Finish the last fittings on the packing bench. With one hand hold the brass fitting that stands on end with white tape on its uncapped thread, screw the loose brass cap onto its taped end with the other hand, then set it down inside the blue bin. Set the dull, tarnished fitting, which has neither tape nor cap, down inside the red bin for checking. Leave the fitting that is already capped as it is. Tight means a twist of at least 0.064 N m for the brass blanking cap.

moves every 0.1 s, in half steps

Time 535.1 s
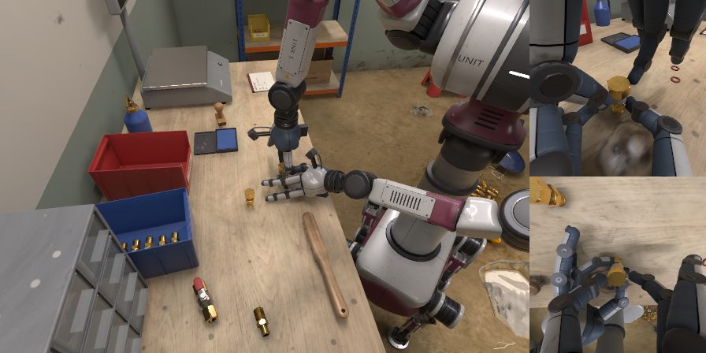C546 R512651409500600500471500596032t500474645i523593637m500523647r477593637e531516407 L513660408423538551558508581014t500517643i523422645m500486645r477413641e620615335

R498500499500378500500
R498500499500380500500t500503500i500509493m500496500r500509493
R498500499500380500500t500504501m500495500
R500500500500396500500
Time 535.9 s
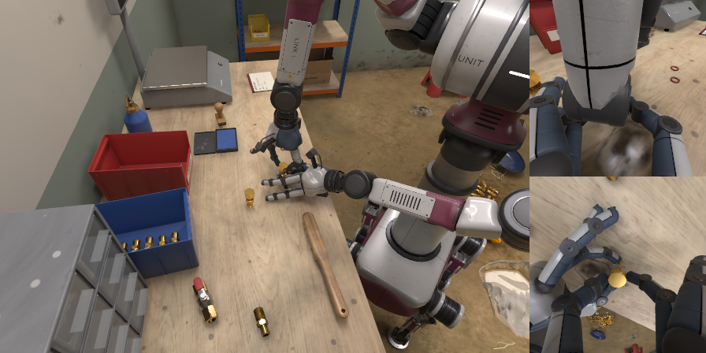C546 R512651409500600500435500576023t500478644i523597634m500519646r477597634e529515411 L513660408423538551558508581014t500517643i523422645m500486645r477413641e620615335

R500500500500622500500i500493505r500493505
R500500500500622500500t500512496i500495504m500481493r500495504
R503498499500622500500i500496503r500496503
R503498499500622500500t500509497i500497502m500486495
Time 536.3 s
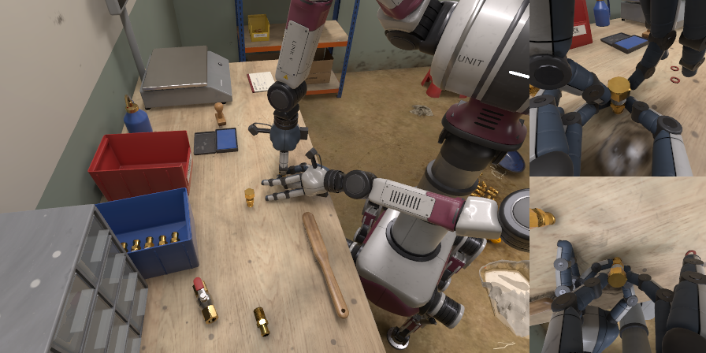C546 R512651409500600500519500598022t500478644i523591639m500518646r477590640e533516404 L513660408423538551558508581014t500517643i523422645m500486645r477413641e620615335

R500500500500620500500t500503499i500499500m500495498r500502499e524512456
R500500500500604500500t500499500i500502498m500501500
R500500500500522500500t500498500m500502500
R500500500500432500500t500497500m500503500
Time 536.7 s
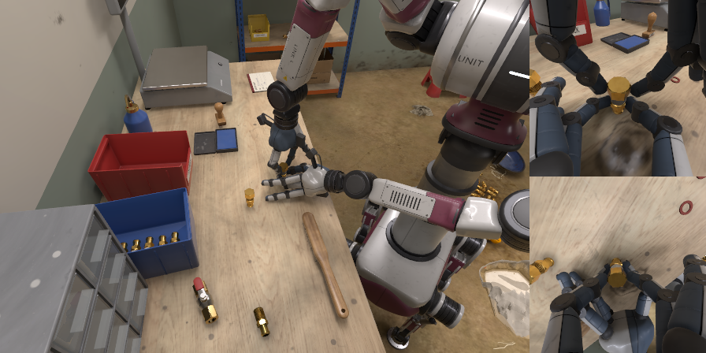C546 R513651409500600500557500582026t500476645i523592637m500520647r477590639e536518397 L513660408423538551558508581014t500517643i523422645m500486645r477413641e620615335

R499500502500386500500t500497500m500503500
R499500502500378500500t500499500m500501500
R500498500500378500500t500501500i500503499m500501500r500504497
R500500500500378500500t500503500i500510492m500496500r500513490
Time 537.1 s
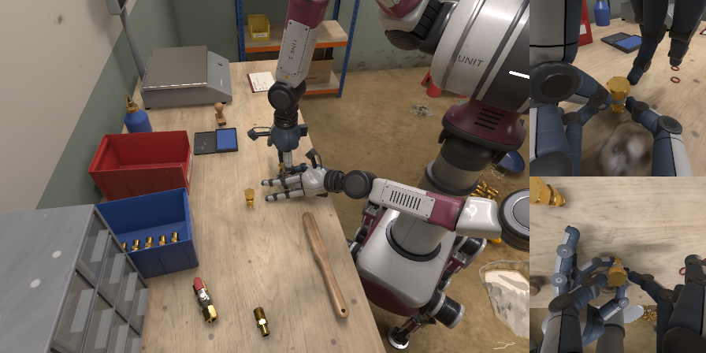C546 R512651409500600500471500596030t500475645i523594636m500522647r477591639e531516406 L513660408423538551558508581014t500517643i523422645m500486645r477413641e620615335

R498500499500378500500t500504500
R498500499500396500500t500504500m500497500
R500500500500478500500t500502500m500496499
R501500498500568500500t500506498i500496503m500488496r500500499
